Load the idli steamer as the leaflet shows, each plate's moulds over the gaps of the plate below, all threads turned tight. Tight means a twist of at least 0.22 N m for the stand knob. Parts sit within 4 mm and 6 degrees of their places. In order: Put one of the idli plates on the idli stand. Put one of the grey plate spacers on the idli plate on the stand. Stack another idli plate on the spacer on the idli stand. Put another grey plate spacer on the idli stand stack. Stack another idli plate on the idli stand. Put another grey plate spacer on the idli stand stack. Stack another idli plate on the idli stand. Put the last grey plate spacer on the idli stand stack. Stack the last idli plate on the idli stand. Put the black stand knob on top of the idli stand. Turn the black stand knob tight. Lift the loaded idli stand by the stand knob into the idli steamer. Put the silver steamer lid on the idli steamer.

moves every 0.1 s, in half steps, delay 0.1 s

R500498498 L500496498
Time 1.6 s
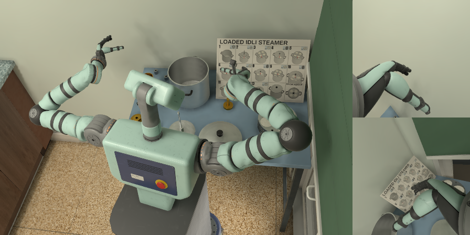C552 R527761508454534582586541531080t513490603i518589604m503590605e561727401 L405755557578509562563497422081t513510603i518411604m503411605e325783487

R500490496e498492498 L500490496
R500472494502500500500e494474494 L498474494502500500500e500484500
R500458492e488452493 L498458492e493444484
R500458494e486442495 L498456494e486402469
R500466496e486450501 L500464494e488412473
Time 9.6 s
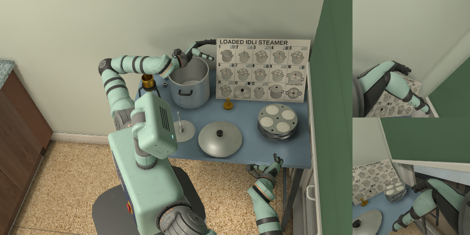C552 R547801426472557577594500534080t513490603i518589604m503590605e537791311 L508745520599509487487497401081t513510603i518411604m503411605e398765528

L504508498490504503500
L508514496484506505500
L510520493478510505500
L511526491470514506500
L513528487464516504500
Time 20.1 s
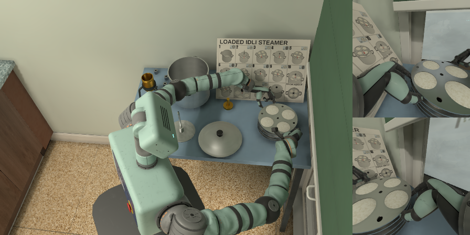C552 R583837481478571567594499533029t512511604i512568605m505537563e541798376 L569837520526571434407501464029t511489604i512433605m505463562e466797519

R496480498 L500480492t503500501
R494468496 L496468492
R488460493 L489460491t503499500i501501500
R477450487 L481450487502502498500t502498500i501500500
R467436480500502500500 L473436480t501490499i501508499m500500498e470468528
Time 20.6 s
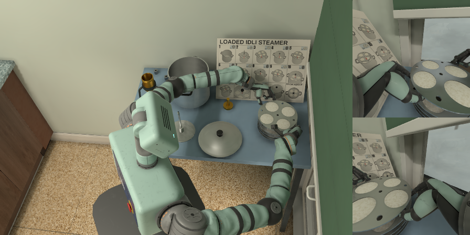C552 R581829480478571567595498533029t513511604i512568605m505537563e543796372 L567829519526571435407502464029t513489605i513432606m505463562e462793523

R460428474 L464428474500502500500t500482497i501516497m500500497e462458532
R452428471502502500500i501499501 L458426470t500485497i501516497
R444434465t501501501e514490463 L450434467498504500500t500495499i500505499m500500497
R435446460500502502500e512492461 L442446461t500504501i500497501m500500497
R427462454i500499500e506502462 L433462456500504500500t500508502i500493502
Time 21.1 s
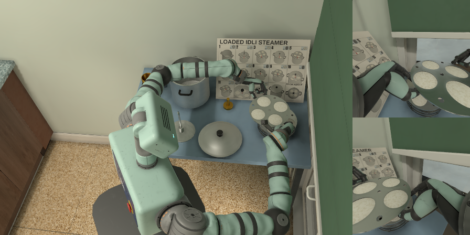C552 R568812472480571568595498530029t513511605i513568606m505537563e547794361 L555812511526571434406502466010t513476603i513444604m505463558e447782531

R423478453500502500500 L427478452500506500500t500508501i500493501m500500497
R421490451500502500500i500499499 L425488450t501506501i500495501m500500498
R419496449500502502500 L425494450t501505500i500496500m500500501
R421498451t501500499 L427498450500504502500i500497500
R425498452498502500500e493516478 L431498454t500503500m500500503
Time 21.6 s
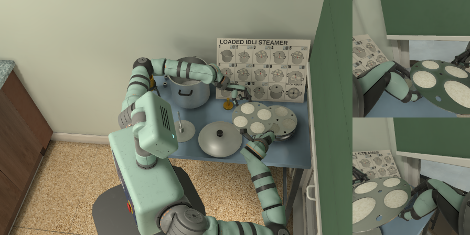C552 R547809459482570569596498528028t513511605i513567605m505537563e545801352 L534809498524571434405502468023t512485604i513436605m505463557e429772535

R435498460498502500500e495512486 L442498461500504500500i500498500
R450498469e493512490 L454498469m500500502
R467498480e496508494 L471498480m500500502
L489496491498502500500i500499500
Lt501501500
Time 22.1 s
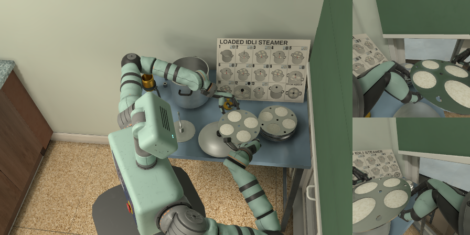C552 R535809452483571569596498527028t513511604i513567605m505537563e544803349 L524809492523571433405502470026t512487604i513434605m505463560e422767534

Rt500501500 Lm500500501
Ri500501500
L498496496
R496496496
R496494494 L498496494
